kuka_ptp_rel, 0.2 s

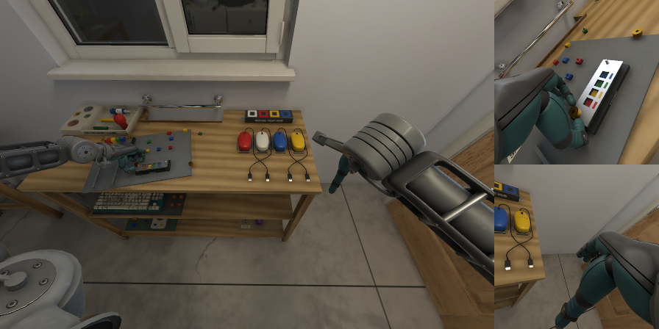R joints 97 15 -84 90 -119 88 -106, 578 39 236, 0 0 -100, 100 0 0, 96, tips 15 -12 123, 21 106 124, 4 106 125, -13 107 122. L joints 59 125 -96 109 102 -19 -5, 266 676 27, -1 0 -100, -95 -31 1, 15, tips 17 -26 107, 17 -67 108, 7 -44 74, -10 -40 66. Torso joints 388. Camera 216 49 624, 46 40 -80, 66 -76 0

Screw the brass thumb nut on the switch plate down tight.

R: PTP_REL {A1 0.01, A2 0.06, A3 0.02, A4 0.13, A5 0.04, A6 0.07, A7 0.04}
L: PTP_REL {A1 -3.91, A2 0.42, A3 1.80, A4 2.47, A5 -18.98, A6 1.33, A7 26.17}
L: GRIP(15.2)
